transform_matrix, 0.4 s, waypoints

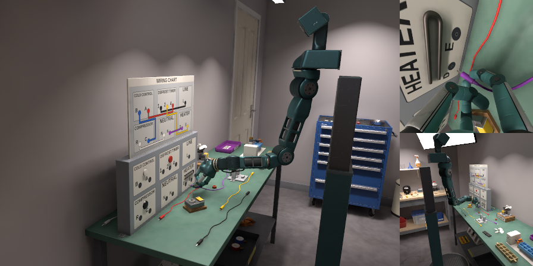R 548 214 901, 60 13 -79, -79 28 -55, 21, tips 0 30 107, 14 8 153, -9 5 149. Base. Camera -61 1586 1504, 38 -90 -21, -92 -40 3
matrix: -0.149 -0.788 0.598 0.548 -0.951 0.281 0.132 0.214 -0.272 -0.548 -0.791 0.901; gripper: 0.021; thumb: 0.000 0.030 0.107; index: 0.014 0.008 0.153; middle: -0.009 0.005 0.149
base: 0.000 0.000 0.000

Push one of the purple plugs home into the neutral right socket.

matrix: -0.160 -0.782 0.603 0.550 -0.949 0.290 0.124 0.213 -0.272 -0.552 -0.788 0.902; gripper: 0.006; thumb: 0.000 0.029 0.106; index: 0.002 0.004 0.148; middle: 0.002 -0.001 0.142
base: 0.000 0.000 0.001
